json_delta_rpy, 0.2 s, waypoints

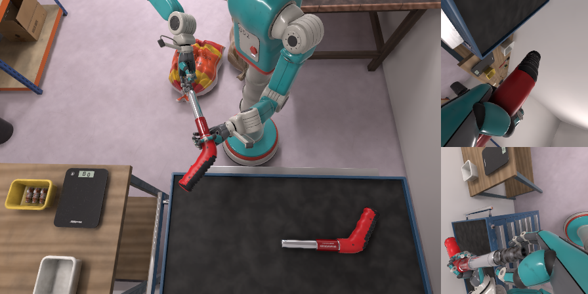R 338 11 1099, 42 91 0, 30 -14 -95, 31, tips 10 11 83, 16 52 83, 4 51 83, -6 27 41, -14 26 37. L 434 173 1124, 64 -14 76, -72 23 65, 0, tips 9 -28 78, 11 -36 79, 2 -35 79, -8 -38 80, -20 -38 71. Camera 516 388 1685, -18 -28 -94, -73 68 -6

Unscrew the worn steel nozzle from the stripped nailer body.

{"right": {"position": {"x": 0.7, "y": -0.1, "z": -0.5}, "rotation": {"roll": 17.4, "pitch": 33.1, "yaw": 5.0}, "grip": 0.47, "thumb": {"thumb_x": 0.2, "thumb_y": 0.4, "thumb_z": -0.9}, "index": {"index_x": 0.0, "index_y": -0.6, "index_z": 0.0}, "middle": {"middle_x": 0.0, "middle_y": -1.0, "middle_z": 0.0}, "ring": {"ring_x": 0.0, "ring_y": 0.0, "ring_z": 3.0}, "little": {"little_x": 0.0, "little_y": 0.0, "little_z": 2.0}}, "left": {"position": {"x": 0.3, "y": -0.5, "z": 0.7}, "rotation": {"roll": -0.1, "pitch": 0.0, "yaw": 0.0}, "thumb": {"thumb_x": 2.0, "thumb_y": -20.0, "thumb_z": -11.8}, "index": {"index_x": 2.0, "index_y": 11.6, "index_z": -4.6}, "middle": {"middle_x": 0.0, "middle_y": 0.1, "middle_z": 0.0}, "little": {"little_x": 0.6, "little_y": 1.1, "little_z": -0.2}}}
